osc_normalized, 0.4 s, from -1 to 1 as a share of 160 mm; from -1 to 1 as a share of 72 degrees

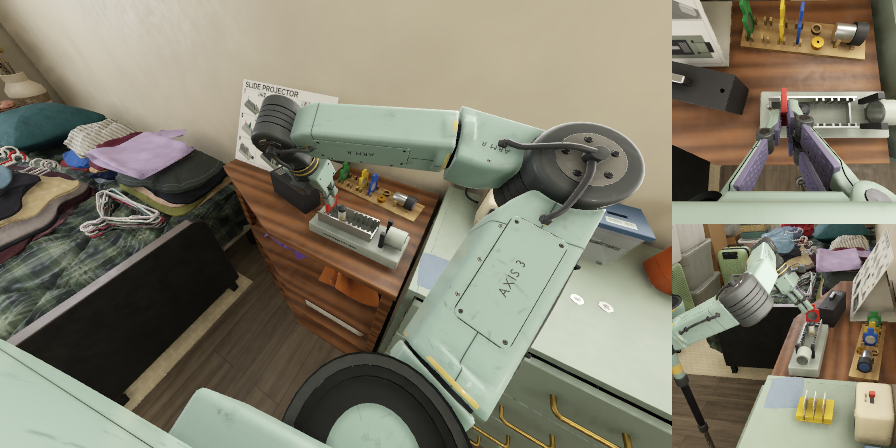R 645 201 964, 50 -10 -86, -20 -98 0, 6. Camera 231 27 1321, 65 24 -72, 34 -94 0

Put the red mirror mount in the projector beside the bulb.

[-0.003, -0.004, -0.120, 0.000, 0.000, 0.000, 1.00]
